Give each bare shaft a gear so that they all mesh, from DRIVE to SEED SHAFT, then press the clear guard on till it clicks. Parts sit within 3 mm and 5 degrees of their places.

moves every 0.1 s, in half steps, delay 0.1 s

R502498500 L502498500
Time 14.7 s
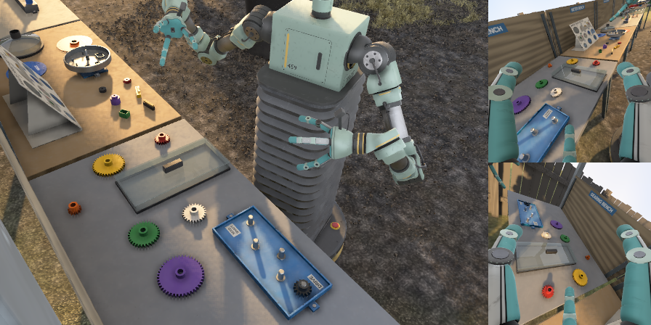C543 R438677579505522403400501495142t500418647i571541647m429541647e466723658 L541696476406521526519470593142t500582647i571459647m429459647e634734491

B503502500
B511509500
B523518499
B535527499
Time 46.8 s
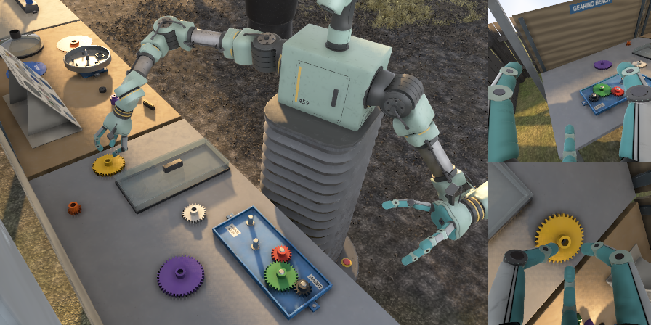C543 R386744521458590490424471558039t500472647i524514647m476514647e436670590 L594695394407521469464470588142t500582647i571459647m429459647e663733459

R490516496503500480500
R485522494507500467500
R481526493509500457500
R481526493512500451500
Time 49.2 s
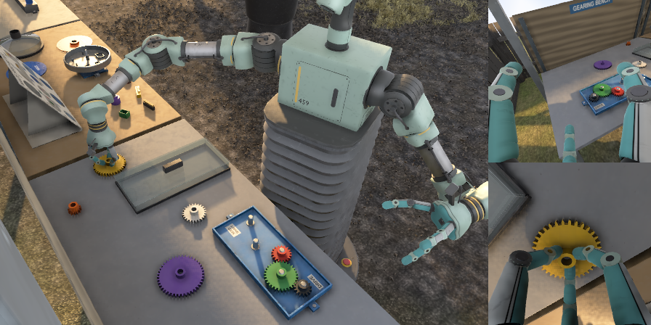C543 R382758519500600499418500557020t500480645i512506644m483511645e430676567 L594695394407521469464470588142t500582647i571459647m429459647e663733459

R506444499500500502500i483492489m518488489
R522412491498498512500t500514493i482492489m519488489
R542396480494496525500m519487488
R567398464490496539500t500515492i481491488m520487487
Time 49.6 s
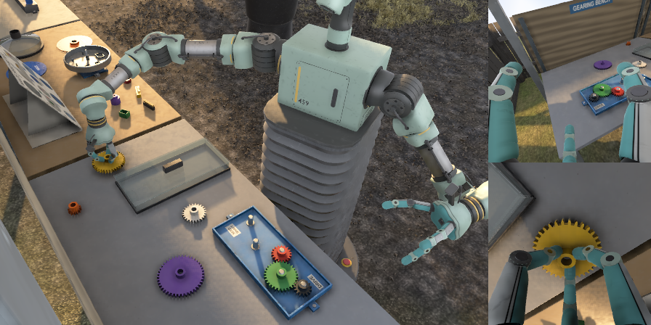C543 R382752519498600499418499557020t500479645i512506644m483511645e430673569 L594695394407521469464470588142t500582647i571459647m429459647e663733459

R587414449484496546500
R605434438482494548500t500515493
R617448428479492543500
R626464423481490531500e498494500
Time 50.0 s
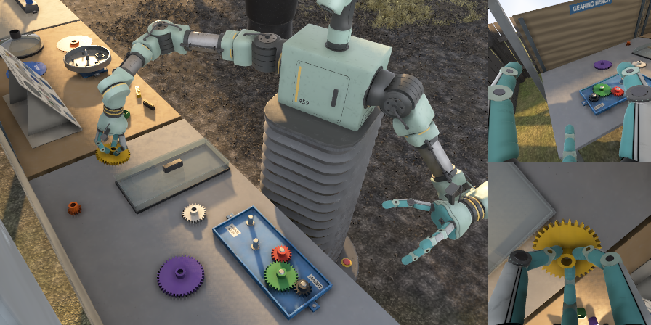C543 R393738512477597493418484555020t500480645i512506644m483511645e433669581 L594695394407521469464470588142t500582647i571459647m429459647e663733459

R630476420483490518500e490496472
R633486418487490506500e484498447
R631490416490490498500e479498430
R631494416491488494500
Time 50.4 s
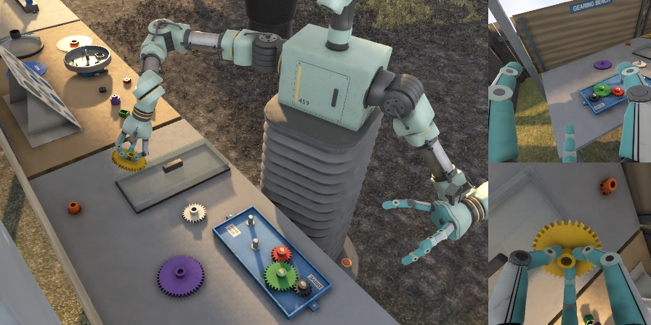C543 R411733500464592482418478553020t500479645i512506644m482511645e432668580 L594695394407521469464470588142t500582647i571459647m429459647e663733459

R631496416491488492500i482492489m521486487
R631496418491486491500
R631496418493486491500
R629496417493486491500
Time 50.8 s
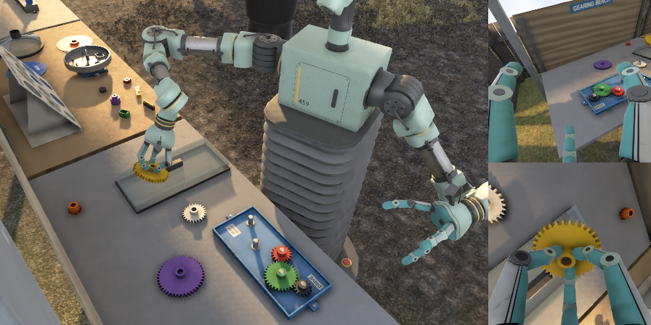C543 R429733488467591477415482549020t500479645i512506644m482510645e429669566 L594695394407521469464470588142t500582647i571459647m429459647e663733459

R629496417493486491500
R631498418492488489500
R631496418492488489500
R631496418492488489500
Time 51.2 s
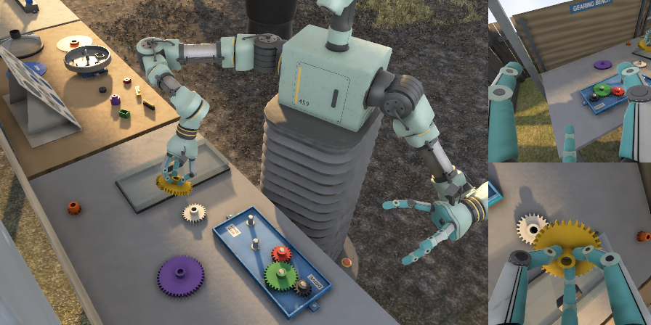C543 R451733473474592471410489543020t500479645i512506644m482510645e428670548 L594695394407521469464470588142t500582647i571459647m429459647e663733459

R629496417494486489500
R628498419496488487500
R627496417500488486500
R627500417511490484500
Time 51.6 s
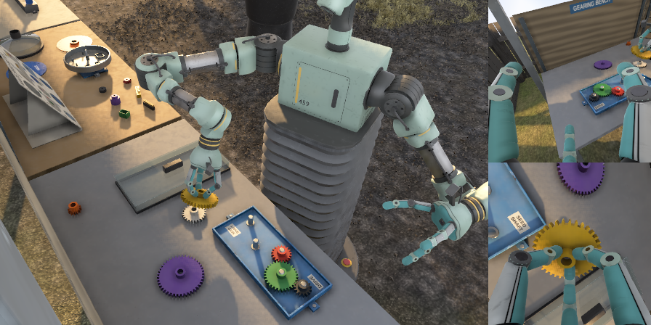C543 R471733459482592466407495537020t500479645i512506644m482510645e431673527 L594696394407521469464470588142t500582647i571459647m429459647e663733459

R625502417523490481500
R623510416538492480500i482493490
R618516420544492481500
R616526421545494485500
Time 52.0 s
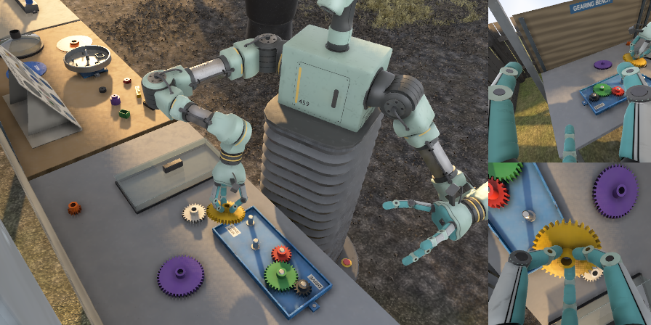C543 R491734446492596474405501532020t500479645i512506644m482510645e441674505 L594696394407521469464470588142t500582647i571459647m429459647e663733459

R609534428540494490500
R584546447527496494500
R551550470
R522540489
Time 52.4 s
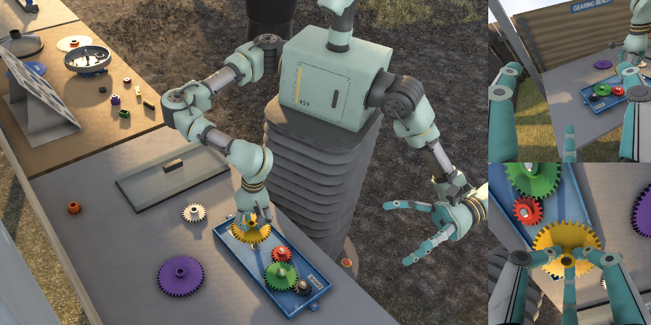C543 R507738435499600495404500529020t500479645i511507644m482510645e458675485 L594696394407521469464470588142t500582647i571459647m429459647e663733459

hold
R500506502500500500500
hold
hold
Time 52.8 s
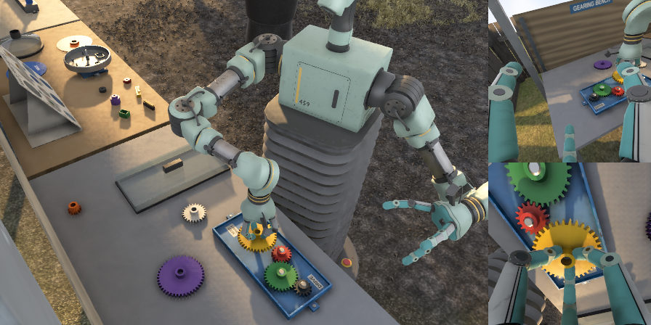C543 R511745433500600499404500529020t500479645i511507644m482510645e461679482 L594695394407521469464470588142t500582647i571459647m429459647e663733459

hold
R498498502
R496502501500502498500
R494506501
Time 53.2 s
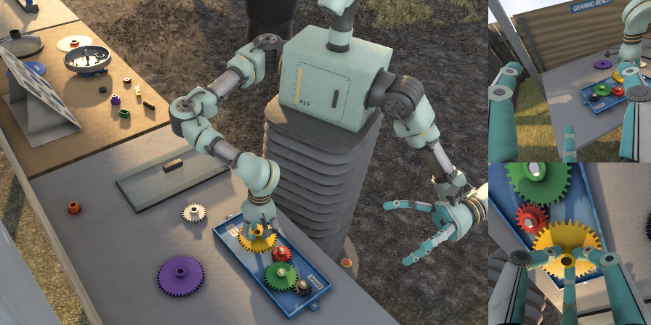C543 R511745432500600500404500529020t500479645i511507644m482510645e462679482 L594696394407521469464470588142t500582647i571459647m429459647e663733459

R494508499503502496500
R494508499503502496500
R496510499
R500510502
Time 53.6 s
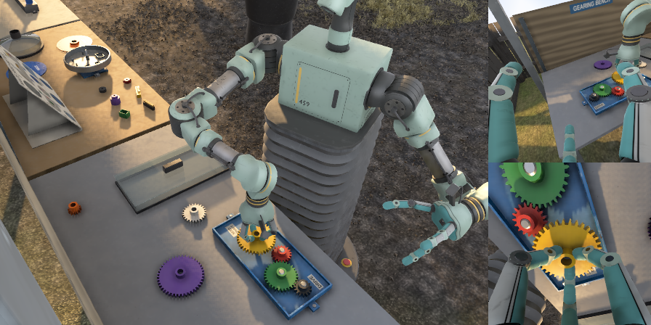C543 R510746432501600501405501530020t500479645i511507644m482510645e461680482 L594696394407521469464470588142t500582647i571459647m429459647e663733459

R499512504
R499512504
R500512502
R500512502
